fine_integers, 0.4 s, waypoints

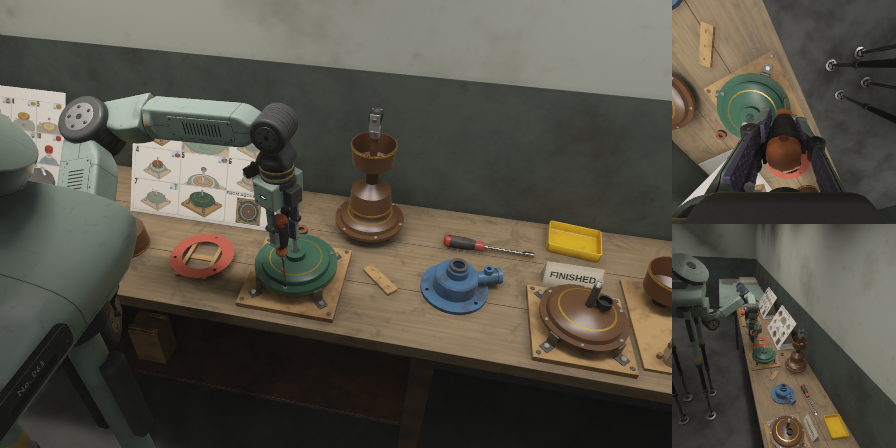R 530 -252 226, 0 0 -100, -90 44 0, 30. Base. Camera -224 -529 934, 74 16 -65, 22 -98 1
52981,-25162,22573,-16677,26600,39,3038,0,0,0

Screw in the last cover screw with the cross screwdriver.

52821,-24966,22366,-3592,31245,53,2144,1,-21,-1
